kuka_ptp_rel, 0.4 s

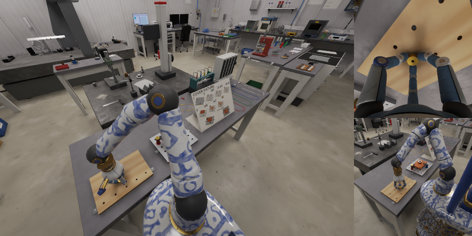R joints 23 36 66 125 -45 49 53, 371 188 34, -1 0 -100, 95 31 -1, 24, tips 0 -20 147, 17 9 147, -17 10 147. Torso joints 525. Base. Camera 5 100 685, 57 -45 -68, -62 -79 0

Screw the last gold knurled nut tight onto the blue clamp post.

PTP_REL {A1 0.46, A2 -0.40, A3 0.58, A4 0.07, A5 0.51, A6 0.25, A7 -0.29}
GRIP(4.4)
SET_thumb({thumb_x 0.0, thumb_y 18.4, thumb_z -11.6})
SET_index({index_x -24.5, index_y -13.9, index_z -17.8})
SET_middle({middle_x 24.3, middle_y -13.8, middle_z -17.8})
